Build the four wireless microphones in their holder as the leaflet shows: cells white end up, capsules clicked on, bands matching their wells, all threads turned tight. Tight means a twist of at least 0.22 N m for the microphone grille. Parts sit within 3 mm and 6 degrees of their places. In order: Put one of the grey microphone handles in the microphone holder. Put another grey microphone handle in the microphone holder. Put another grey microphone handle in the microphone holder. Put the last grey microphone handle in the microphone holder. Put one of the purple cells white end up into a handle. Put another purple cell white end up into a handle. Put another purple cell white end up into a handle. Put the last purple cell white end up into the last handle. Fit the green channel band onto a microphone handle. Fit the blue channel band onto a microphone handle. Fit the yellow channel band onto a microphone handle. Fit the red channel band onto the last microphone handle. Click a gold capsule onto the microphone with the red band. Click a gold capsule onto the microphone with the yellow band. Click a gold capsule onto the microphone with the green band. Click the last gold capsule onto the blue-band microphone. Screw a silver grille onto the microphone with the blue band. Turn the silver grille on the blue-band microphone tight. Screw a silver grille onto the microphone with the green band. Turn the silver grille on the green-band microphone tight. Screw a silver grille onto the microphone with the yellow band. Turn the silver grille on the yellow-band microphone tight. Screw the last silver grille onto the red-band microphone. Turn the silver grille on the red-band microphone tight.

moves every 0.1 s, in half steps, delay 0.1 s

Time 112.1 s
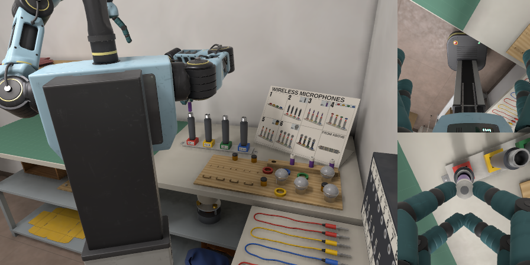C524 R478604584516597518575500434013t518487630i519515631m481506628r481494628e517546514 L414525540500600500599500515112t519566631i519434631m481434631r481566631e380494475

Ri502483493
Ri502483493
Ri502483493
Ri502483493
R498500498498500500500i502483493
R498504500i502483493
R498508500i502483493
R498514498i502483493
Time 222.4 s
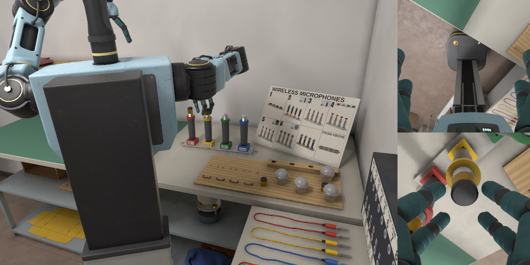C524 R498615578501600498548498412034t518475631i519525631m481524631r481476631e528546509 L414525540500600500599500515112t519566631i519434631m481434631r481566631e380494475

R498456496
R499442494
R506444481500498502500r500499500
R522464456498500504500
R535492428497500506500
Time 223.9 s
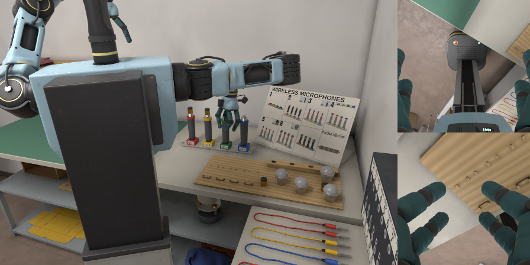C524 R523621532487599493549500413034t518475631i519525631m481525631r481475631e562548470 L414525540500600500599500515112t519566631i519434631m481434631r481566631e380494475

R559546386493500509500e514506392
R559546386495498509500e508504395
R557546388495498509500e500508396
R557546388495500509500e495498404
R554544392495500509500e489494413
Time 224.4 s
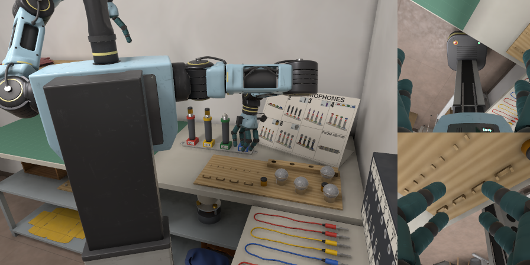C524 R537631507480597489549501413034t518475631i519525631m481525631r481475631e565549445 L414525540500600500599500515112t519566631i519434631m481434631r481566631e380494475

R552546398495500509500e487494427
R547546409495500507500e488494443
R539546424496500504500e488500463
R527544447496500502500
R513536469
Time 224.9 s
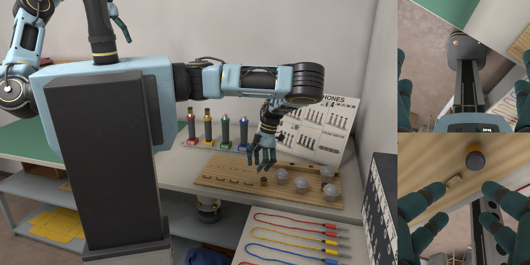C524 R548642486474596486549501413034t518475631i519525631m481525631r481475631e563549429 L414525540500600500599500515112t519566631i519434631m481434631r481566631e380495475

hold
R501506494
hold
hold
hold
R498518500
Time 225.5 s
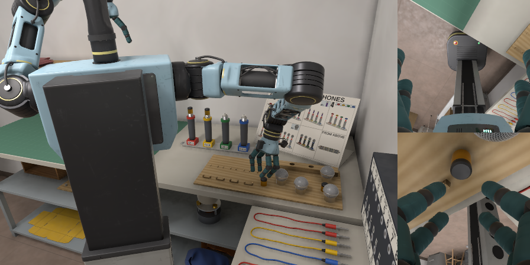C524 R549646484474595485549500413034t518475631i519525631m481525631r481475631e563549429 L414525540500600500599500515112t519566631i519434631m481434631r481566631e380494475

R496536502
R496546502
R498542502502500500500e510496541
R498530500e508492535
Re504494522
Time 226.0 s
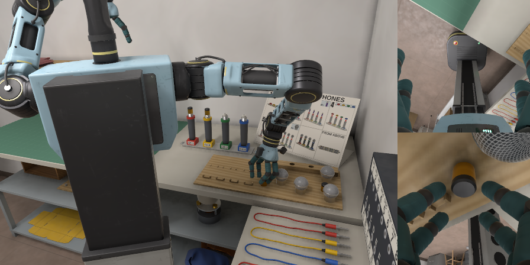C524 R549654484474595485549500413034t518475631i519525631m481525631r481475631e564549435 L414525540500600500599500515112t519566631i519434631m481434631r481566631e380494475

hold
R498500496
hold
Rt500505500i500494500m500495500r500505500
Rt500511500i500488500m500489500r500511500
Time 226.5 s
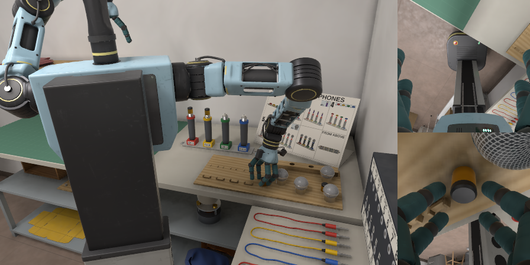C524 R549655484474595486549501413034t518475631i519525631m481525631r481475631e565548438 L414525540500600500599500515112t519566631i519434631m481434631r481566631e380494475

Rt500512500i500488500m500489500r500511500
Rt500505500i500495500m500495500r500505500
Rt500506497i500488495m500492496r500508496
Rt500513493i500476488m500482491r500518491
R498496498t500519490i500469483m500475486r500525486
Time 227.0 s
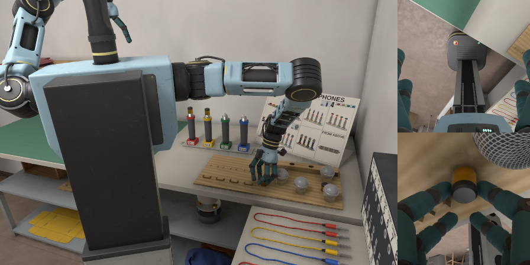C524 R549655484474596486549501413020t518482631i519518632m481512629r481487629e564548437 L414525540500600500599500515112t519566631i519434631m481434631r481566631e380494475

R498480500i500471484m500481489r500519489
R496462504t501522491i500469484m500483491r500517491
R490448523502502502500
R484440542502506502500t500521491i500469483
R478438562504508504500
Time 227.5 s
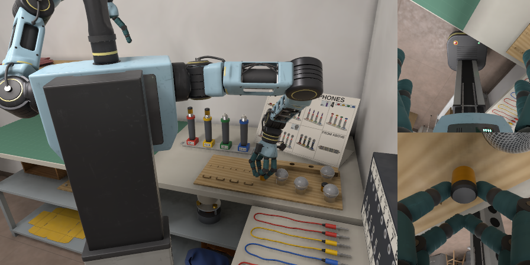C524 R548648487473595487549501413018t519483630i519518631m481505626r481495626e564547435 L414525540500600500599500515112t519566631i519434631m481434631r481566631e380494475

R472438579505510506500
R467440592507512507500
R464442600507512507500
R462444604507514505500e504514558
R462442606507514505500
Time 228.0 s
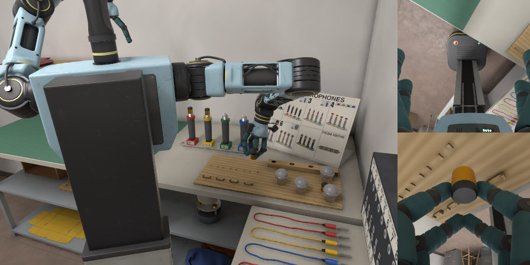C524 R541635506469595493541507409018t518483630i519518631m481505627r481495627e565548441 L414525540500600500599500515112t519566631i519434631m481434631r481566631e380494475

R460442606509514505500
R462442608509514505500
R460442608511514505500
R460442608511514505500
R460442606511514505500
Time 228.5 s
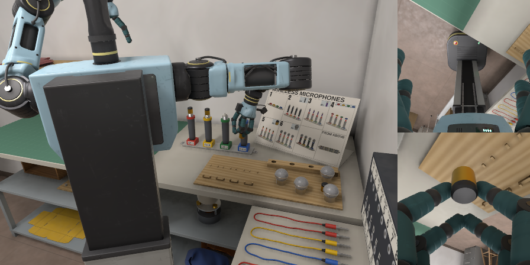C524 R533623531465594502530513406018t518483630i519518631m481505627r481495627e565549456 L414525540500600500599500515112t519566631i519434631m481434631r481566631e380494475

R462442606509514505500
R462444604511514505500
R462446602511514505500
R463454596510514503500
R468462588508512503500
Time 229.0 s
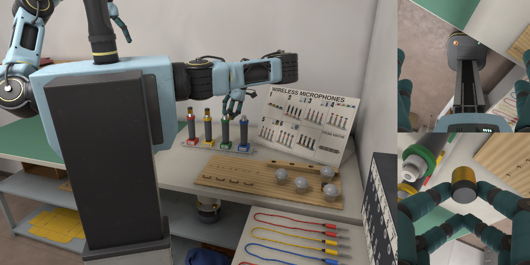C524 R524611556461592511520520404018t518483630i519518631m481505627r481495627e561548473 L414525540500600500599500515112t519566631i519434631m481434631r481566631e380494475

R474480567506510501500e475492553
R484496544506506501500e481494536
R492504521504504500500
hold
hold
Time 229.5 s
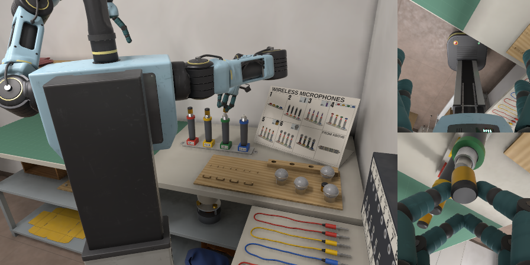C524 R520608568461590517514524404018t518483630i519518631m481505627r481495627e555546484 L414525540500600500599500515112t519566631i519434631m481434631r481566631e380493475

hold
hold
Rt500523489i500463477m500478486r500521486
R498500498496500498500t501530483i500455466m500470476r500530476
R496504498492500499500t501531482i500454464m500469474r500531474
R496506500t500532482i500453463m500468474r500532474
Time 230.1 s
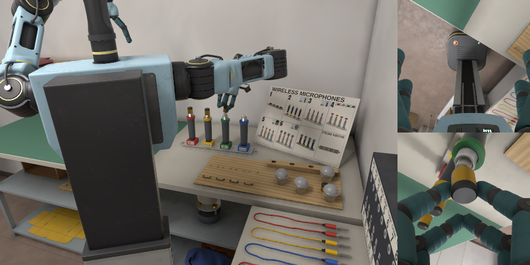C524 R520608568461591516514523404017t519484630i519517631m481505626r481495626e555546484 L414525540500600500599500515112t519566631i519434631m481434631r481566631e380493475

R496506500
R498506498
R498506498
R498506498
R498506498
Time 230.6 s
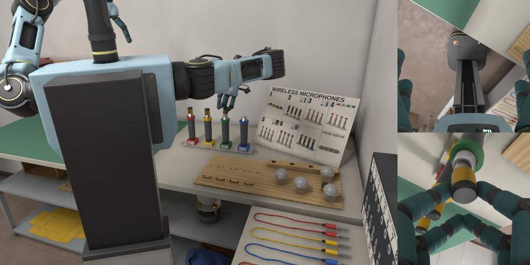C524 R520610569461591514514520403017t518484630i519517631m481504626r481495626e554547486 L414525540500600500599500515112t519566631i519434631m481434631r481566631e380493475

R498504500
R496502502
R494498505
R493498507498500498500
R493500509489500493500
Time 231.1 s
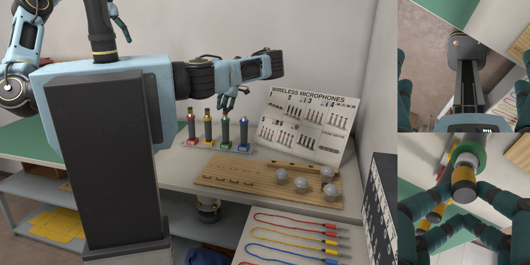C524 R519611570461591514514520403017t518484630i519517631m481504626r481495626e553547487 L414525540500600500599500515112t519566631i519434631m481434631r481566631e380493475

R495500509479500490500
R493500509473500487500
R493502507471500487500
R494502503477500488500
R496502498483500492500
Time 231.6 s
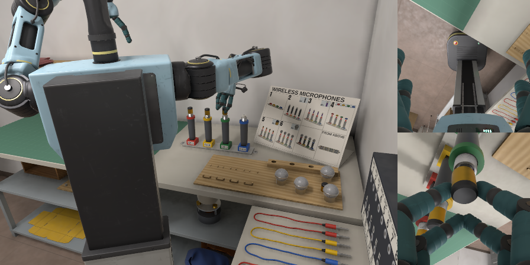C524 R519612572469595497515502401017t518484630i519517631m481504626r481495626e546547496 L414525540500600500599500515112t519566631i519434631m481434631r481566631e380493475

R499504494
R501506492
R499508494
R500508496
R498510498
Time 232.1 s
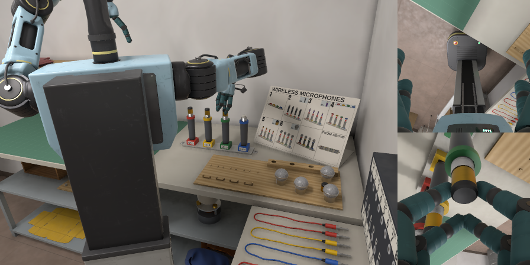C524 R519614571471595492515496401017t518484630i519517631m481504626r481495626e542547500 L414525540500600500599500515112t519566631i519434631m481434631r481566631e380493475

R498514498i500453462
R498518496
R500522496
R500526498
R500500502500500500500t501532481i500454464m500469473
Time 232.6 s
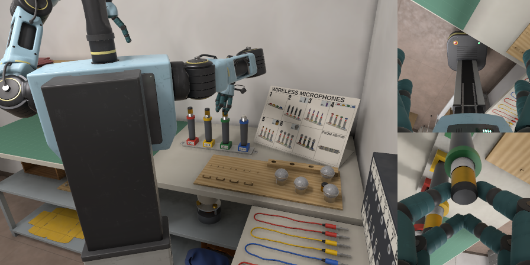C524 R518614571472596493515497401017t518484630i519517631m481504626r481495626e541548500 L413525539500600500599500515112t519566631i519434631m481434631r481566631e380493475

R500500500
R500500498
hold
hold
hold
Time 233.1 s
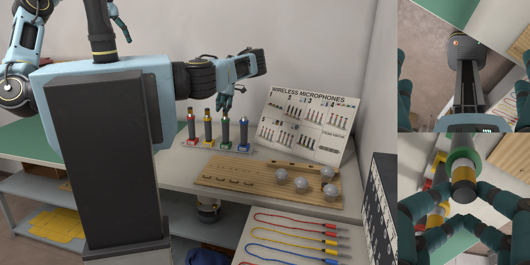C524 R519614571472596493515497401017t519484630i519517631m481504626r481495626e542547500 L414525540500600500599500515112t519566631i519434631m481434631r481566631e380494475

hold
Rt500528485i500458472m500472479r500528479
R498502496498500500500t500513495i500480492m500487493r500513493
Rt500499500i500501500m500501500r500499500
Rt500497500i500503500m500503500r500497500
R500502496t500495500i500504500m500504500r500496500
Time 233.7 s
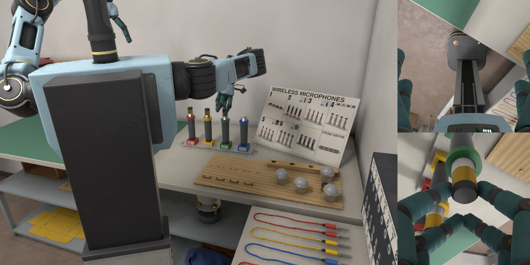C524 R518614571472596492515496401021t519483630i519519631m481506627r481493627e542547500 L414525540500600500599500515112t519566631i519434631m481434631r481566631e380493475

Rt500492501i500506500m500512502r500488502
Rt500492501m500514503r500486503
Rt500497501i500503500m500513503r500487503
Rm500509502r500491502
hold
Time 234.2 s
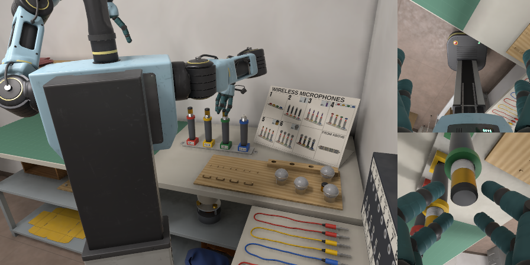C524 R519614571472596492515496401035t519474631i519525631m481520630r481479630e542548500 L414525540500600500599500515112t519566631i519434631m481434631r481566631e380493475

R498496498m500503501r500497501
R498482498m500502501
R500464496
R509456485500508500500
R521458470502516498500
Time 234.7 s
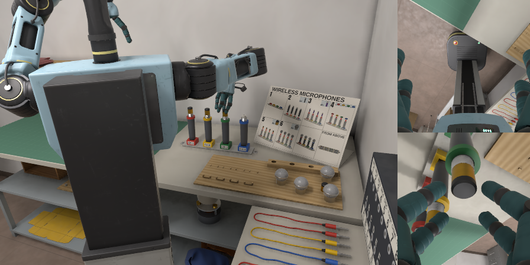C524 R519611571472596492515496401034t519475631i519525631m481525631r481475631e542547500 L414525540500600500599500515112t519566631i519434631m481434631r481566631e380493475

R537474452502528498500
R548488441500534496500
R556502434500540496500
R559510430499542494500
R559514428499544494500
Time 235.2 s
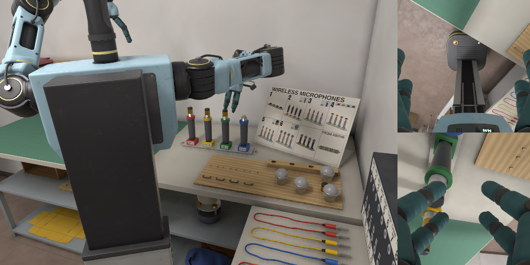C524 R529607560474596500491497400034t519475631i519525631m481525631r481475631e553545487 L414525540500600500599500515112t519566631i519434631m481434631r481566631e380493475

R559516428497544494500
R559518430498544496500
R559520430498544496500
R559520430495544494500
R559522430495544494500
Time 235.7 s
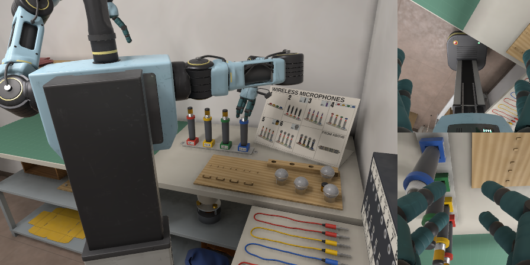C524 R543612545479597508457498410034t519475631i519525631m481525631r481475631e563547467 L414525540500600500599500515112t519566631i519434631m481434631r481566631e380493475

R559522430495544494500
R557522430495544494500
R559522430495544494500e501512432
R559522430496544496500
R558524432496544496500
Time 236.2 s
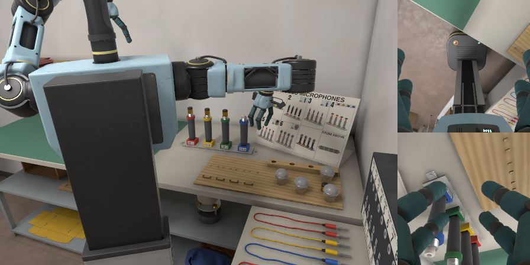C524 R557617530486598511429498430034t519475631i519525631m481525631r481475631e565548450 L414525540500600500599500515112t519566631i519434631m481434631r481566631e380493475

R558524432496544496500
R560524432495544494500
R559522430493544495500
R559522430494544497500
R560522432494544497500e490504457
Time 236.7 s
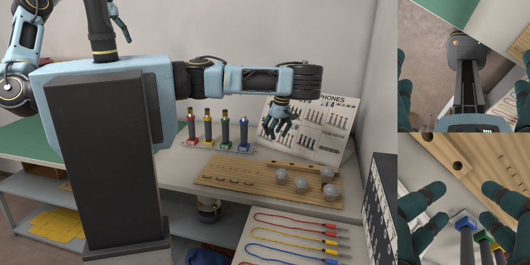C524 R571623515493599511409498458034t519475631i519525631m481525631r481475631e564549436 L414525540500600500599500515112t519566631i519434631m481434631r481566631e380493475

R560524432494544497500
R558524432494544497500
R560524432494544499500
R560522432494544499500
R560522432494544499500
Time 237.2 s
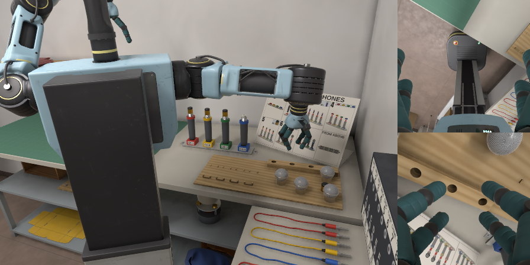C524 R585628500497600508400498492034t519475631i519525631m481525631r481475631e562549427 L414525540500600500599500515112t519566631i519434631m481434631r481566631e379493475

R560522432494544499500e492504479
R560524432494544499500e495506486
R558524432494542499500e497510492
R556526434494542501500e498508496
R552528439494540501500e500510502
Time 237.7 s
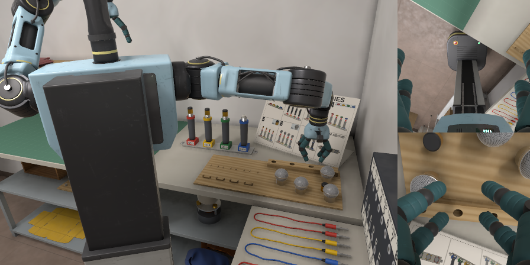C524 R599634485500600504403499525034t519475631i519525631m481525631r481475631e561550423 L414525540500600500599500515112t519566631i519434631m481434631r481566631e380493475

R543538450496534500500
R534550460496526498500
R522552476498516498500
R509548487
R501530494
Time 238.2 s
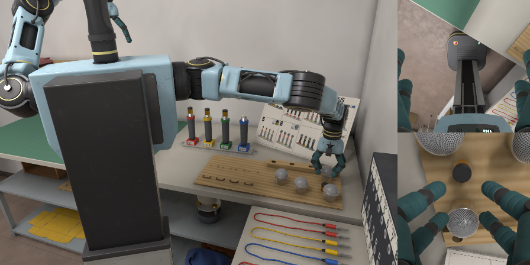C524 R607644476499600501411499546034t519475631i519525631m481525631r481475631e561553425 L414525540500600500599500515112t519566631i519434631m481434631r481566631e380494475

hold
R498502498
hold
hold
R498516500
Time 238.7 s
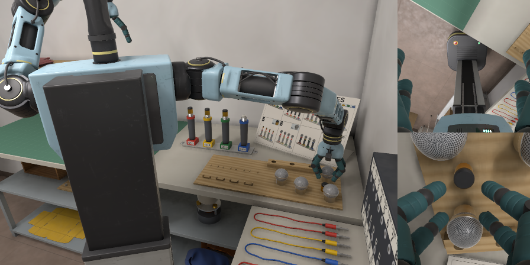C524 R607647476500600501411500546034t519475631i519525631m481525631r481475631e562554427 L414525540500600500599500515112t519566631i519434631m481434631r481566631e380494475

R498534502498498500500
R498544500e505524526
R498542500
R498528498
R498514498
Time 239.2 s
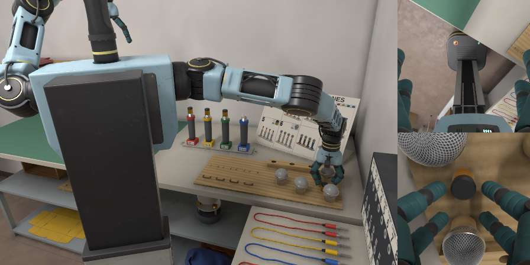C524 R607655477500600500411500545034t519475631i519525631m481525631r481475631e562557431 L414525540500600500599500515112t519566631i519434631m481434631r481566631e380494475

hold
hold
hold
Rt500512500i500488500m500488500r500511500
hold
Rt500511500i500488500m500488500r500512500
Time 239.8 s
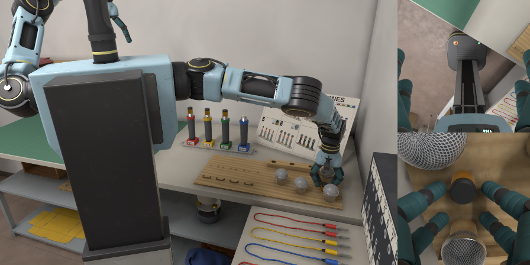C524 R607656477500600500411500545030t519478631i519523631m481523631r481477631e562558432 L414525540500600500599500515112t519566631i519434631m481434631r481566631e380494475

Rt500503498i500493497m500495497r500504498
Rt500511494i500481491m500486492r500513493
Rt500518490i500470483m500477486r500522487
R498488498t500520490i500469483m500478487r500522487
R498470498t500521491i500468483m500482490r500518490
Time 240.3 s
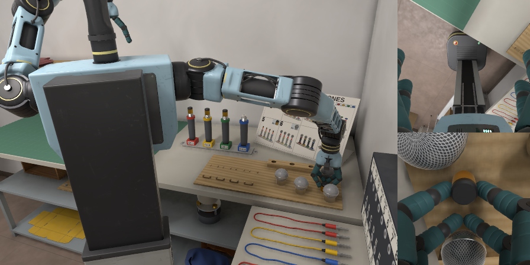C524 R607656477500600500411500545019t519483630i519518631m481505626r481493627e562558432 L414525540500600500599500515112t519566631i519434631m481434631r481566631e380494475

R496450500
R492436505
R482432520500496498500e496478478
R468434539500492496500
R454440561500490496500
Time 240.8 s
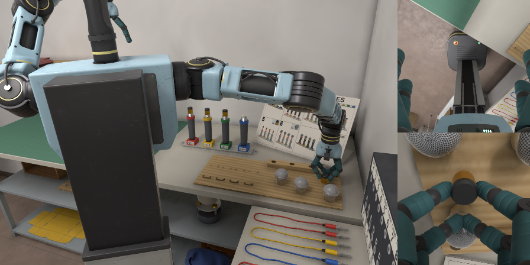C524 R606646478500600500410500545018t519483630i519518631m481504626r481494627e562553427 L414525540500600500599500515112t519566631i519434631m481434631r481566631e380494475

R443444576500488496500
R434448587499486494500e508488523
R429450593499482494500e509494531
R425450598499482492500
R423450600501482492500
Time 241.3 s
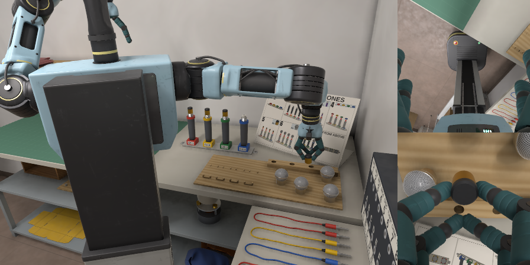C524 R594634495505600500407505535018t519483630i519518631m481504626r481494627e563550430 L414525540500600500599500515112t519566631i519434631m481434631r481566631e380494475

R423450600501482492500
R423450600501482494500
R423452600501482494500
R423452598501482494500
R423452598503482492500
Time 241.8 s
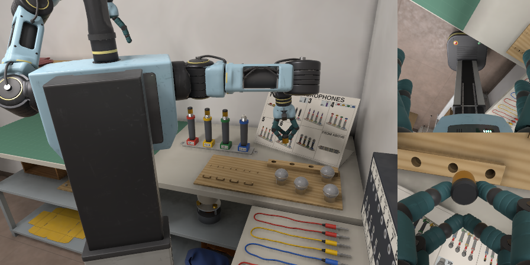C524 R577623518511599501403511522018t519483630i519518631m481504626r481494627e565548443 L414525540500600500599500515112t519566631i519434631m481434631r481566631e380493475

R423450598503482492500
R423450598503482492500
R423450598501484494500
R423452598503484494500
R425452598503482494500
